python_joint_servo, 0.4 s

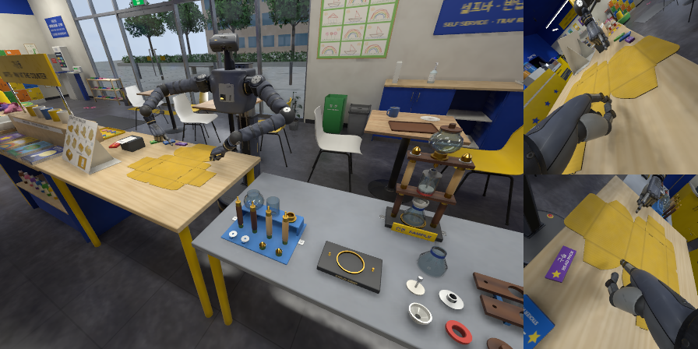R joints 72 71 -88 99 102 -64 -60, 455 -349 838, -4 -24 -97, 14 96 -24, 0, tips 38 83 86, 27 146 94, 5 40 64, -10 37 59, -22 37 55. L joints 52 56 -75 100 104 -42 -54, 471 153 796, 2 -17 -99, -20 96 -17, 0, tips 33 -78 95, 29 -110 121, 5 -40 64, -10 -38 58, -22 -37 55. Torso joints 669. Base. Camera 1359 948 1394, -75 -42 -51, -47 88 -4
right.servo_j([1.258, 1.241, -1.540, 1.724, 1.787, -1.111, -1.055])
right.gripper.move(0.000)
right.move_thumb(0.038, 0.083, 0.086)
right.move_index(0.027, 0.146, 0.094)
right.move_middle(0.005, 0.040, 0.064)
right.move_ring(-0.010, 0.037, 0.059)
right.move_little(-0.022, 0.037, 0.055)
left.servo_j([0.899, 0.971, -1.306, 1.746, 1.814, -0.738, -0.950])
left.gripper.move(0.000)
left.move_thumb(0.033, -0.078, 0.095)
left.move_index(0.029, -0.110, 0.121)
left.move_middle(0.005, -0.040, 0.064)
left.move_ring(-0.010, -0.038, 0.058)
left.move_little(-0.022, -0.037, 0.055)
torso.move(0.669)
base.move(0.000, 0.000, 0.000)

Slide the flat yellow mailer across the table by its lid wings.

right.servo_j([1.194, 1.156, -1.536, 1.570, 1.794, -1.069, -1.151])
right.move_thumb(0.038, 0.083, 0.087)
right.move_middle(0.006, 0.040, 0.064)
right.move_ring(-0.010, 0.037, 0.058)
left.servo_j([0.865, 0.949, -1.307, 1.714, 1.808, -0.713, -0.984])
left.move_middle(0.005, -0.040, 0.063)
left.move_little(-0.021, -0.037, 0.055)
